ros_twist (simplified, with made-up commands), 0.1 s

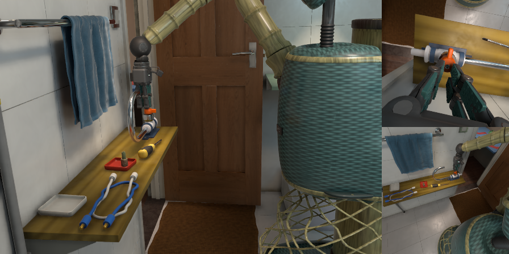R 688 -296 132, 1 0 -100, 30 95 0, 16. Base. Camera 573 1246 457, -5 -96 -27, -100 6 -4

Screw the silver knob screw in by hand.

twist: {linear: {x: -0.006, y: 0.038, z: -0.002}, angular: {x: -0.01, y: 0.00, z: 2.09}}
gripper: {position: 0.016}
cmd_vel: {linear: {x: 0.000, y: 0.000}, angular: {z: 0.00}}
